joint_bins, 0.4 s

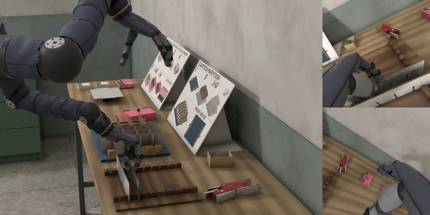R joints 87 27 -66 104 -123 101 -113, 558 -69 463, 0 0 -100, 100 0 0, 96, tips 15 -12 123, 21 106 124, 4 106 125, -13 107 122, -28 104 102. L joints 9 27 -36 100 1 -54 61, 515 142 64, 13 -25 -96, -98 -19 -8, 0, tips 15 -42 124, 24 -55 125, 7 -55 125, -10 -40 63, -21 -39 57. Torso joints 854. Base. Camera 509 -1454 789, 6 95 -31, 100 -7 -1

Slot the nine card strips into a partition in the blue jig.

128 128 128 128 128 128 128 255 128 128 128 128 128 128 128 128 128 128 128 128 128 128 128 136 137 130 157 141 99 127 0 128 128 128 128 129 128 128 128 128 128 128 126 128 128 126 128 128 128 128
